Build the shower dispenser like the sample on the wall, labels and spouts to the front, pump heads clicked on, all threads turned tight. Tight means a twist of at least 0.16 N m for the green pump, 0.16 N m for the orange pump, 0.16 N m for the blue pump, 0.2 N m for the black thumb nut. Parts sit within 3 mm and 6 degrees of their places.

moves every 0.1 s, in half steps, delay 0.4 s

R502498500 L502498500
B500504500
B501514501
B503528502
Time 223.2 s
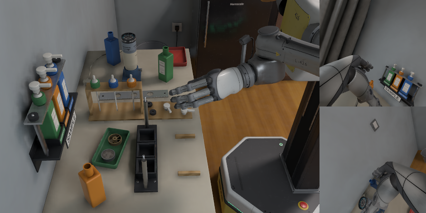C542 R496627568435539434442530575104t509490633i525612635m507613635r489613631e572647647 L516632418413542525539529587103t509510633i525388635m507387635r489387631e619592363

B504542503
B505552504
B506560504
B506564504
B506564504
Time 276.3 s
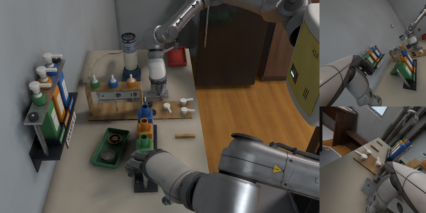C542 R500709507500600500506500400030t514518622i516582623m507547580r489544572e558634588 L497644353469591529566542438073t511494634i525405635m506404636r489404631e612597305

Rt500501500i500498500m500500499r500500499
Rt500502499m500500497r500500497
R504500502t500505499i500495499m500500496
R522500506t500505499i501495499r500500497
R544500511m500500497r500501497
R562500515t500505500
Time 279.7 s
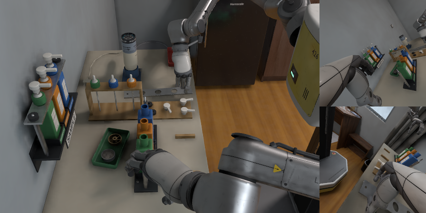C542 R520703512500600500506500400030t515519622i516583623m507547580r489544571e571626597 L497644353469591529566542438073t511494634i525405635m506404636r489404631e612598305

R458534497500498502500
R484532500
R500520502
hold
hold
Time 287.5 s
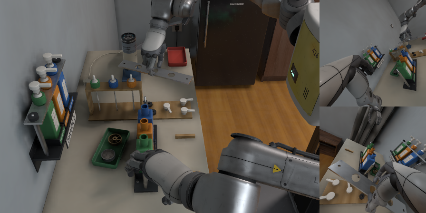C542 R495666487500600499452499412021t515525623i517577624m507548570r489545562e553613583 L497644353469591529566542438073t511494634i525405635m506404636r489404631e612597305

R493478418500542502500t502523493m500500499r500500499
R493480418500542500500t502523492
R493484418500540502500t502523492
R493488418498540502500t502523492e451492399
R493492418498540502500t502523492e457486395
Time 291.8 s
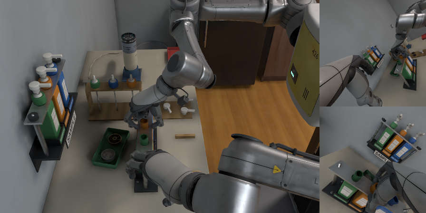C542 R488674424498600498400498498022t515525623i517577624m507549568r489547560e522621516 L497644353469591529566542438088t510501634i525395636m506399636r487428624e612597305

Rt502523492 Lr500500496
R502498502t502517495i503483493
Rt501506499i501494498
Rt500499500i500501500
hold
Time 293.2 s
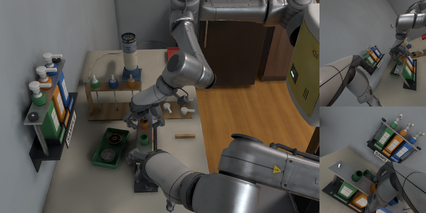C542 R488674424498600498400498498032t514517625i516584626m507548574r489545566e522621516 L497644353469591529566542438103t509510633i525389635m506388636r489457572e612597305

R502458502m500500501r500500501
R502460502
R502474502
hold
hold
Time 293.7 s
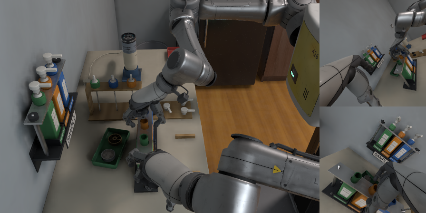C542 R488670424498600498400498498035t514515626i516586627m507547579r489543571e522618516 L497644353469591529566542438103t509510633i525389635m506388636r489457572e612597305

hold
Rt499498502i501504503m500500504
Rt498491507i503512508m499505524
Rt496482508i505517508m498525544
Rt496481504i506520503m499557546
Rt498485500i507512500m500551529
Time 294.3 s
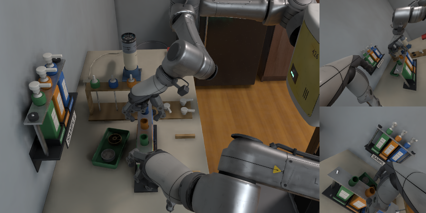C542 R488666424498600498400498498035t514515626i516586627m507547580r489543571e522616516 L497644353469591529566542438103t509510633i525389635m506388636r489457572e612597305

Ri505506499m502536507
Rm502517500
hold
hold
R518488518500494500500t501504501i500495501m500497500e502486520 Lt500497501i501500500m500501500
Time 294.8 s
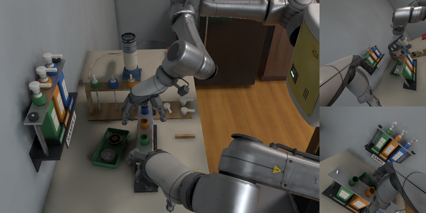C542 R488666424498600498400498498098t509492633i524611635m505601636r489543571e522617516 L497644353469591529566542438103t509510633i525389635m506388636r489457572e612597305

R536478534500488500500t501507501i500492501m500492500 Lt501493501i500503500m500505500
R549476547502478500500t502510500i500490500m500490500 Lt501491501i500507500m500508500
R555482551504466500500t502510500i500490500m500489500 Lt502490500i500508500m500510500
R555492553506460500500t502510500i500490500m500490500 Lt501491500i500505499m500510500
R553504553506458500500t502510500i500490500m500489500 Lt501492500i500505499m500511500
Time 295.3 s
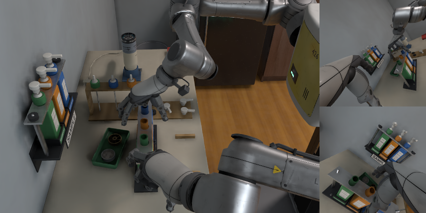C542 R490665426498600499400498495101t509493634i526609635m507610635r489543571e522614520 L497644353469591529566542438102t509508634i526390636m506388636r489457572e612597305

R547514553504458500500t502510500i500489500m500490500 Lt501491500i500507500m500511500
R541524557504458500500t502511500i500489500m500489500 Lt501491500i500510500m500511500
R533532558504460502500t502511500i500489500m500489500 Lt501492500i500510500m501510500
R525538560504460502500t502510500i500490500m500489500e531520582 Lt501492500i500509500m501510500
R519542560504460502500t501509500i500495500m500495500 Lt501491500i500509500m500511500e494500500
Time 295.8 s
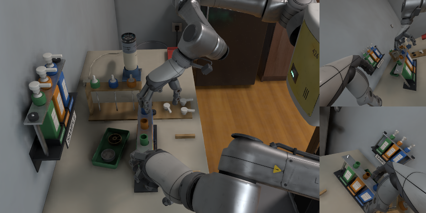C542 R503663439496600501407497465067t512509634i526592635m507593635r489543571e526614540 L497644353469591529566542438073t511493634i525402636m506405636r489457572e612597305

R513544560504458502500t500502500i500496500m500495500 Lt501491500i500510500m500506500
R507550560504458502500t500502500 Lt501491500m500506500
R499546558504460502500t500501500m500499500 Lt501496500i500506500
R493548556502460504500t501512498i499493499m500495499r500500498 Lt500500499i500502499m500501499
R487548556502460504500t500501500i500499500m500499500r499500500 Lt500494499i500505499m500504499r500500499
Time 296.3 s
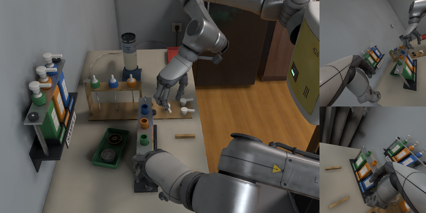C542 R510672454493600503426497433037t514524634i526578635m507578635r489543571e534620561 L497644353469591529566542438044t514480635i525417636m507422636r489457572e612597305

R479548554502460504500t500506499i500497499m500496499r500500499 Lt500499500i500502500m500501500
R471546550502460504500t499495501i500503501m500502501r500500501 Lt500496500i500502500m500502500
R459544543502458504500e508468508 Lt500501500m500499500
R448538535502462504500t499496501 Lr500500501
R442524521500472504500i500501500
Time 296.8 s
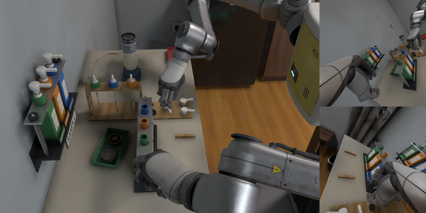C542 R508685468489599503455498411027t515529633i525573635m507574635r489543571e545622576 L497644353469591529566542438029t515472634i525426635m507427635r489457571e612597305

R448514509500484502500
R468502504500494502500
hold
hold
R504498502
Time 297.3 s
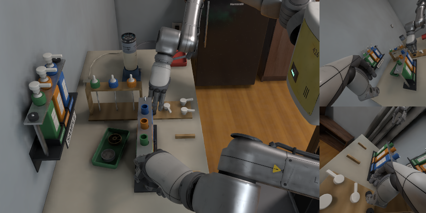C542 R494695476485599499485497401033t514526634i525575636m507575636r489543571e544616574 L497644353469591529566542438029t515472634i525427635m507427635r489457572e612596305

hold
hold
R502500500
R502502500 L502496504
hold
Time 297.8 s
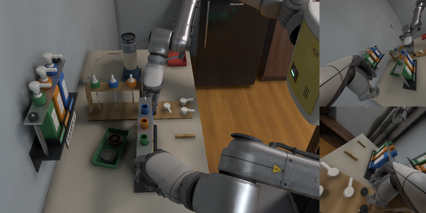C542 R492695476485599500485497401033t514526634i525575636m507575636r489543571e543615573 L497644353469591529566542438029t515472634i525427635m507427635r489457572e612596305

hold
R504498502
hold
R504508502
R502526502
R502538502
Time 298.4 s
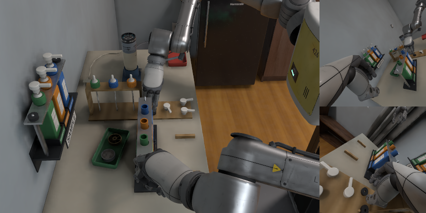C542 R492695476485599500485497401033t514526634i525575636m507575636r489543571e543616573 L497644353469591529566542438029t515472634i525427635m507427635r489457572e612596305

R502538502
R504526502
R504512502
hold
hold
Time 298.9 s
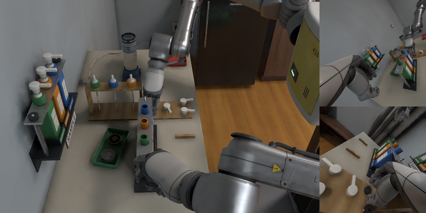C542 R492702476485599500486497401033t514526634i525575636m507575636r489543571e542620573 L497644353469591529566542438029t515472634i525427635m507427635r489457572e612596305

hold
Rt501505500i500495500m500496500
Rt501506500i500494500m500494500
Rt501506500i500498500m500494500
Rt501505500i500499499m500494500
Rt501504500m500495500
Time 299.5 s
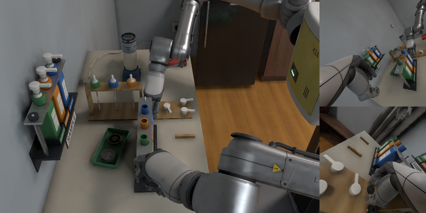C542 R493703476485599500486497401029t515528634i526574636m507573636r489543571e542622573 L497644353469591529566542438029t515472634i525427635m507427635r489457572e612596305

Rt500503499i500494499m500498499
Rt500507498i499492499m500497498r500500498
Rt501511497i499492499m500494497r500500497
R502486502t501510497r500500497
R502466502t501511497m499493497r500500497
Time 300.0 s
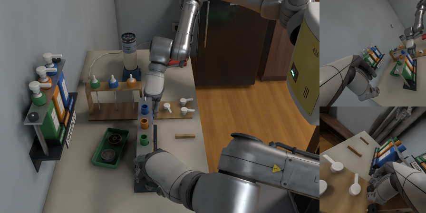C542 R493703476485599500485497401022t516532635i526572635m507569636r489543571e542622573 L497644353469591529566542438029t515472634i525427635m507427635r489457572e612596305

R502436502t501511497i500496499m499492497r500500497
R506408506t500507498i500497499m500494498r500500497e510432502
R510392504t500507498m500494498r500501497
R512388496t500508498r500501497
R510396474t500510498r500501497
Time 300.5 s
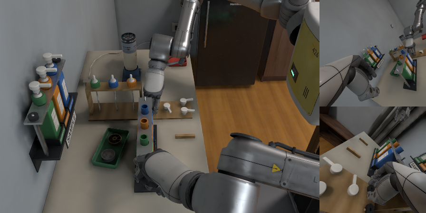C542 R492697477484599500485497401018t516534634i525567635m507568635r489543567e543618574 L497644353469591529566542438029t515472634i525427635m507427635r489457572e612596305

R509410446t500511497i499497499m500493498
R505428422t500509498m500494498r500501498e467462444
R501444406t500507498i500498500m500495498e457468427
R499456396t500507498r500502499e453478419
R497468394t500507498e453488413
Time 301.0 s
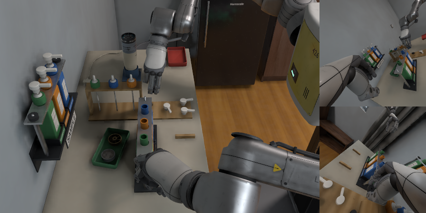C542 R494671472484599499485497401018t516534634i526567635m507568636r489545562e545602572 L497644354469591529566542438029t515472634i525427635m507427635r489457572e612597305

R496476392t500508498i499498499m499494498e453494405
R493484392t500510498i499497499e457498403
R491488392t500511497m499493497e461502399
R491496392t500511497i500496499e467506400
R492502390t500511497m500493497e471512396
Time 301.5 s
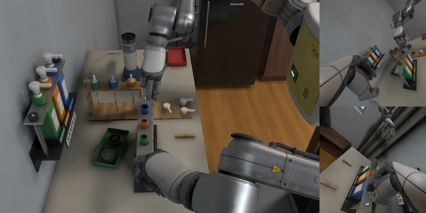C542 R493660442485599500486498401018t516533634i525567635m507568636r489547560e534596551 L497644353469591529566542438029t515472634i525427635m507427635r489457572e612597305

R491508392t500511497e475518394
R491514394t500511497e481522392
R491520396t500511497e487526394
R493522410t500511497e493526406
R495520432t500511497
